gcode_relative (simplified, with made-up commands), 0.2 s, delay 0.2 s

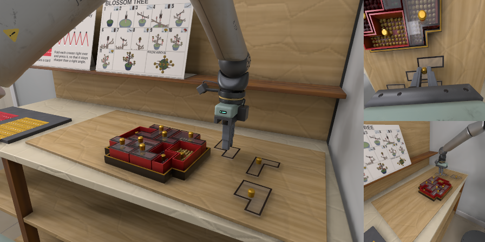R 603 -183 68, 0 0 -100, 100 -9 0, 13. Base. Camera -2 -312 346, 86 38 -33, 41 -91 1

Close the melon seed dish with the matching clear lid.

G91 G1 X-28.4 Y39.7 Z11.9 A0.0 B0.0 C0.0 S0.5
